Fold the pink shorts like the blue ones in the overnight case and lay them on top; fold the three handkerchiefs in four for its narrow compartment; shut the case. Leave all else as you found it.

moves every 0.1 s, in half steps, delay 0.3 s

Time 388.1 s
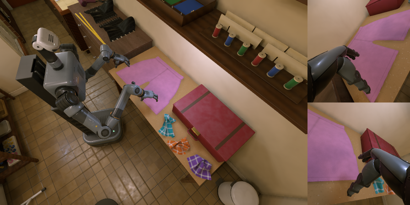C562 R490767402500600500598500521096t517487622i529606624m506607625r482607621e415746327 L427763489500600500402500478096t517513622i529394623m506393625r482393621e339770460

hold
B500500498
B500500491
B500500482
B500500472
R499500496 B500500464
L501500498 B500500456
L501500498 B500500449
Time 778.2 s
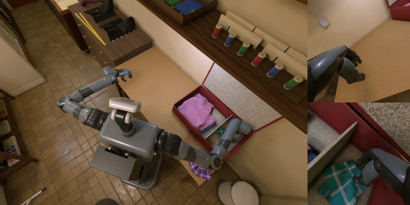C562 R659795340473594479575534557035t517521623i526573625m506572624r487540566e585733279 L444757450514598512427518435034t517479624i526428625m506428624r487460567e357718364

R490460497507500492500
R492462498507502492500
R494462498507502492500
R492462498507500492500
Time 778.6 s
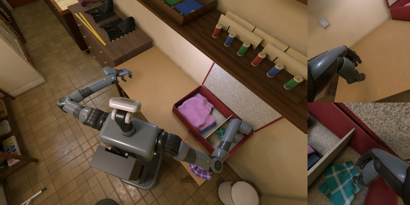C562 R658789340478596482576529558034t517521623i526572625m506572624r487540566e585731273 L444757450514598512427518435034t517479624i526428625m506428624r487460567e357718364

R493464496507500492500
R497478497506500495500
R498492499
hold
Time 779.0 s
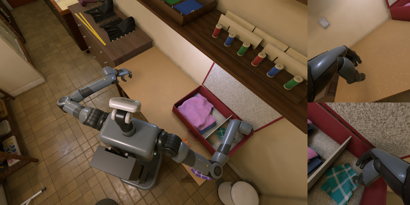C562 R657780340484598487578520559034t517521623i526572625m506572624r487540566e582730267 L444757450514598512427518435034t517479624i526428625m506428624r487460567e357718364

hold
Rt500497500i500503500m500504500
R498502501504504499500t500491500i501509500m500509500
R494504505509506496500t500488500i501512500m500512500
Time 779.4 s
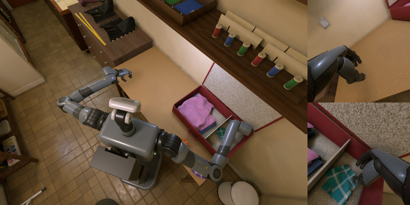C562 R656777339486599490578517560034t517521623i526572625m506572624r487540566e581730265 L444757450514598512427518435034t517479624i526428625m506428624r487460567e357718364

R493506504512508495500m500509500
R492506506512508495500
R494506505512508495500
R494506507514508496500
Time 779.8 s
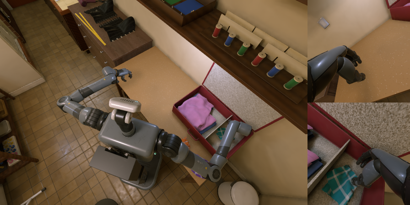C562 R656778340487599493580514558050t517514623i527580625m506580624r487540566e580732264 L444757450514598512427518435034t517479624i526428625m506428624r487460567e357718364

R492506506514508496500
R493506504512508495500
R493508504511508497500
R492508506511508497500
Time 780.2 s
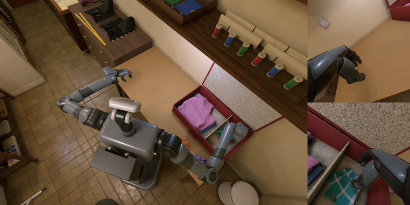C562 R654779342491599504584506554059t516509623i527585625m506585624r487540566e576736261 L444757450514598512427518435034t517479624i526428625m506428624r487460567e357718364

R494506507512508495500
R494506505512508495500
R493506504514506496500
R492506506514506496500
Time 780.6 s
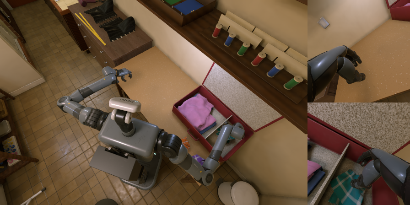C562 R653781343494599513587499549059t516509623i527585625m506585624r487540566e572740260 L444757450514598512427518435034t517479624i526428625m506428624r487460567e357718364

R492506506512508495500
R493506504512508495500
R494506505511508497500
R494508505511508497500
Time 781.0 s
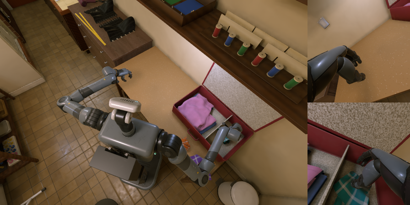C562 R651782345498597523589491544059t516509623i527585625m506585624r487540566e567745259 L444757450514598512427518435034t517479624i526428625m506428624r487460567e357718364

R492506506514508496500
R492506506514508496500
R492508506512508495500
R494508505
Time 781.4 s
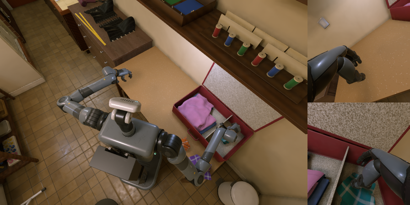C562 R650783346503595532592485537059t516509623i527585625m506585624r487540566e561749259 L444757450514598512427518435034t517479624i526428625m506428624r487460567e357718364

R496510505
R497510503
R497512503
R497510503
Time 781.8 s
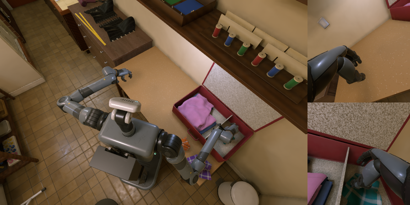C562 R649785347508592539593479531059t516509623i527585625m506585624r487540566e556754261 L444757450514598512427518435034t517479624i526428625m506428624r487460567e357718364

R497510503
R497510503
R497510503
R497510503
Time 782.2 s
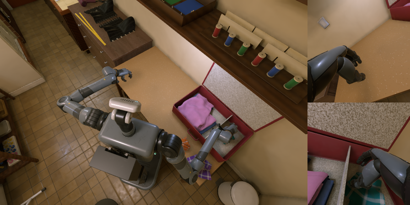C562 R648787348508592539593479531059t516509623i527585625m506585624r487540566e555755262 L444757450514598512427518435034t517479624i526428625m506428624r487460567e357718364

R498512501
R498510501
R497510503
R497510503e500500500
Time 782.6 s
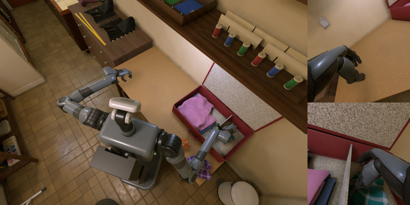C562 R647789349507592539593479531059t516509623i527585625m506585624r487540566e554756263 L444757450514598512427518435034t517479624i526428625m506428624r487460567e357718364

R497510503e501500498
R497510503
R497510503
R498506501
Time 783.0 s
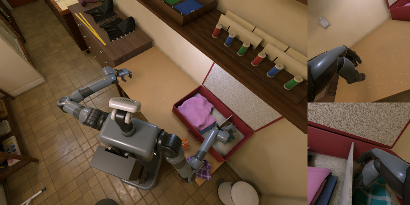C562 R647792350508592539593479531059t516509623i527585625m506585624r487540566e554756263 L444757450514598512427518435034t517479624i526428625m506428624r487460567e357718364

hold
hold
R501506498502500501500
R501512496
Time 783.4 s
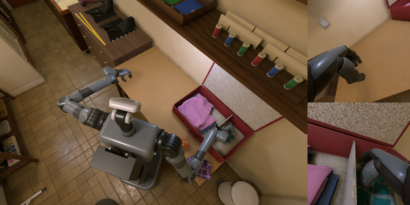C562 R646794350507592539593479531059t516509623i527585625m506585624r487540566e553757263 L444757450514598512427518435034t517479624i526428625m506428624r487460567e357718364

R501510498
hold
hold
hold
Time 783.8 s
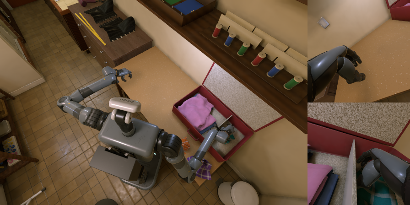C562 R646795350507592540593479531059t516509623i527585625m506585624r487540566e553757263 L444757450514598512427518435034t517479624i526428625m506428624r487460567e357718364

hold
R501502498
hold
R500502500
R500502500
R500504500
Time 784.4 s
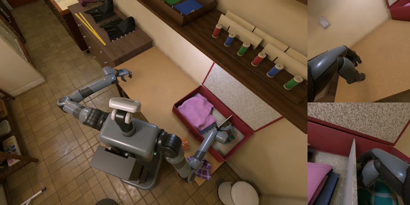C562 R646796350507592540593479531059t516509623i527585625m506585624r487540566e553757264 L444757450514598512427518435034t517479624i526428625m506428624r487460567e357718364

R500504500
R500504500
Rt500499501
hold
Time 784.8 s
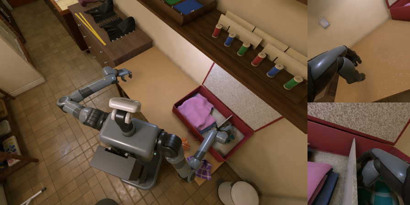C562 R646796350507591540593479531059t517509623i527585625m506585624r487540566e553757264 L444757450514598512427518435034t517479624i526428625m506428624r487460567e357718364

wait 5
R498504499
R495504496t500498499
R492502493
R492502491
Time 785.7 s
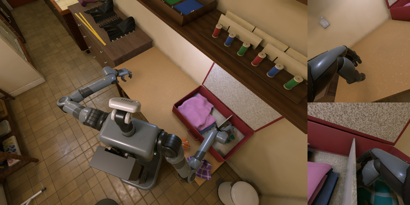C562 R646796350507592540593479531059t517509624i527585625m506585624r487540566e553757264 L444757450514598512427518435034t517479624i526428625m506428624r487460567e357718364

R492502493t500497500
R492502493
R493502494
R494502492
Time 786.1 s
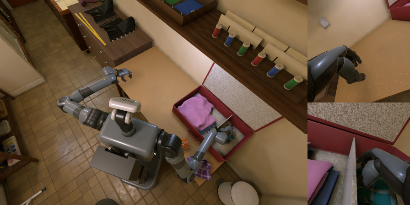C562 R645796348507592540593479531059t517509623i527585625m506585624r487540566e552757262 L444757450514598512427518435034t517479624i526428625m506428624r487460567e357718364

R492502491t499498500
R492504493
R493502494t498498500
R492502493
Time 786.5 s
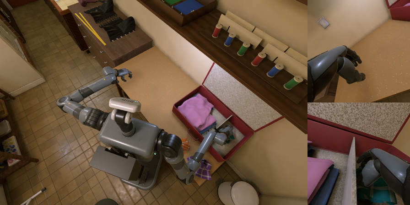C562 R643796347507592540593479531060t518508623i527585625m506585624r487540566e550757261 L444757450514598512427518435034t517479624i526428625m506428624r487460567e357718364

R492502493
R492504491
R492504491
R492502493
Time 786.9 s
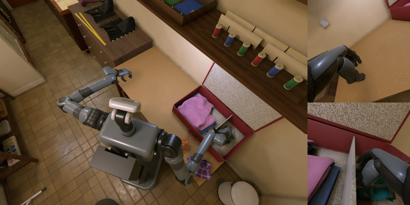C562 R641796346507592540593479531060t517509623i527585625m506585624r487540566e548757259 L444757450514598512427518435034t517479624i526428625m506428624r487460567e357718364

R493502494
R493502494
R493504494
Rt498497500
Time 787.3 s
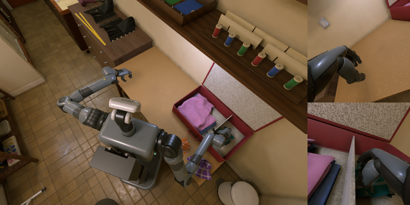C562 R640796344507592540593479531059t517509623i527585625m506585624r487540566e546757258 L444757450514598512427518435034t517479624i526428625m506428624r487460567e357718364

hold
R500502500
hold
hold
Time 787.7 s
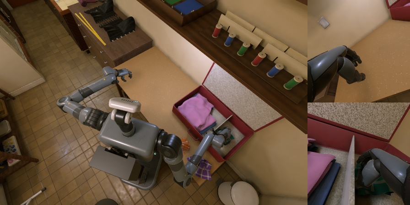C562 R639796343507592540593479531060t517508623i527585625m506585624r487540566e545757257 L444757450514598512427518435034t517479624i526428625m506428624r487460567e357718364

R500498500t500505500i499494500m500495500
R501492498t500511500i499489500m500489500
R502488499t501512500i499489500m500488500
R502486501t501509500i500495500m500495500
R500486500t500503500i500497500m500497500
R502486499t500499500i500499500m500499500
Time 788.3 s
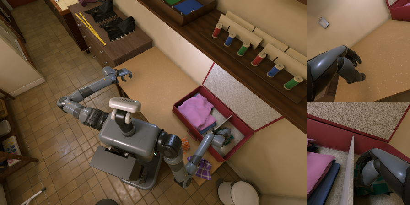C562 R639795343507592539593479531046t516515624i526577625m506577625r487540566e545757257 L444757450514598512427518435034t517479624i526428625m506428624r487460567e357718364

R509478490492496500500t501510498i499493499m500493499r500501499
R517466484481490501500t500501500i500499500m500499500r500500501
R520462481479486502500t500508499i500496499m500497499r500500499
R520460481479486502500t499497501i500503501m500503501r500500501
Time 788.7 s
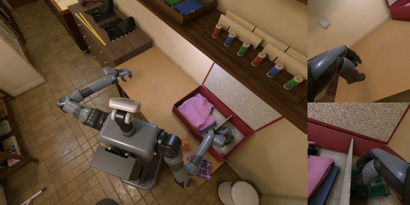C562 R639792342507592539593479532036t517520624i526572625m506572624r487540566e546756256 L444757450514598512427518435034t517479624i526428625m506428624r487460567e357718364

R518462482477486500500i500502500
R518462482477486500500
R520462483479486502500t500498500i500501500
R520462481479486502500
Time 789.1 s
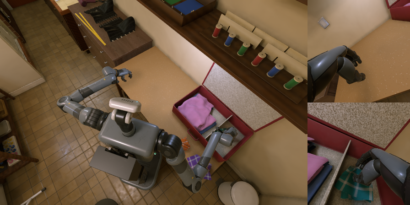C562 R644784338503597524589486543029t517525623i526570625m506571624r487540566e557747251 L444757450514598512427518435034t517479624i526428625m506428624r487460567e357718364

R520462481479486502500
R517464484479488500500
R509478490487492500500
hold
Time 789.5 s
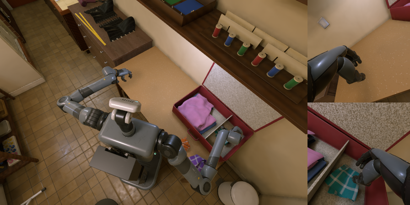C562 R648776333501600508584495554034t516522624i526572625m506572625r487540567e566736249 L444757450514598512427518435034t517479624i526428625m506428624r487460567e357718364

hold
R500500500
R499502502502502501500t500497500i500502500m500502500
R493510508511508499500t500492500i501508500m500508500
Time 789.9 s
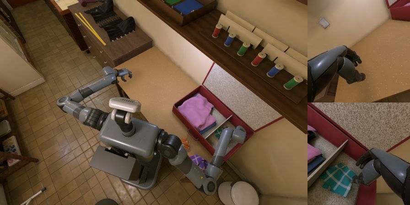C562 R650772331500600500581500559034t517522624i526572625m506572625r487540567e571730249 L444757450514598512427518435034t517479624i526428625m506428624r487460567e357718364

R487522515521514498500t500487500i501512500m500512500
R485526516528516498500i501510500
R484526518528516498500
R484528520527518500500e458546507
R486528521527518500500
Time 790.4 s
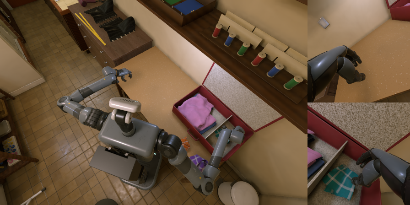C562 R648774333501600508584495554048t516515624i527579625m506580625r487540567e567735249 L444757450514598512427518435034t517479624i526428625m506428624r487460567e357718364

R484528518528516498500
R484528518526516497500
R485526516515510498500
R486526513
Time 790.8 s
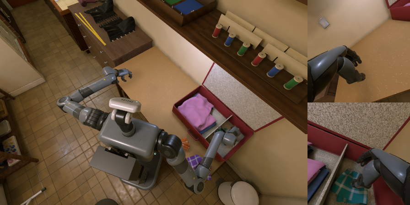C562 R645780338504596529590484540060t516508624i527585625m506585625r487540567e558745250 L444757450514598512427518435034t517479624i526428625m506428624r487460567e357718364

R488526511
R491526510
R488524511
R488524511
